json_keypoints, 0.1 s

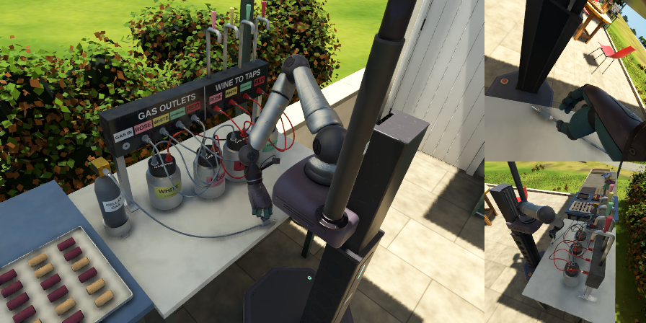R 227 83 77, 6 -8 -99, -94 34 -9, 20, tips 15 29 124, 23 64 126, 7 65 126, -10 40 66, -22 39 60. Base. Camera -287 766 993, 53 -57 -62, -70 -71 5
{"arm": {"points": [219.2, 92.6, 196.4, 245.6, 76.0, 78.8, 208.0, 89.7, 75.2], "thumb": [15.2, 29.2, 124.2], "index": [23.3, 64.1, 125.9], "middle": [6.6, 64.7, 125.7], "ring": [-9.9, 40.2, 66.3], "little": [-21.5, 38.8, 59.9]}, "base": [0.0, 0.0, 0.000]}

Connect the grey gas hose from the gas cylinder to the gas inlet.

{"arm": {"points": [212.3, 78.0, 169.0, 238.7, 61.3, 51.4, 201.4, 74.7, 47.9], "thumb": [15.4, 29.8, 124.5], "index": [23.3, 64.0, 125.9], "ring": [-10.0, 40.2, 65.5], "little": [-21.3, 38.8, 60.0]}}
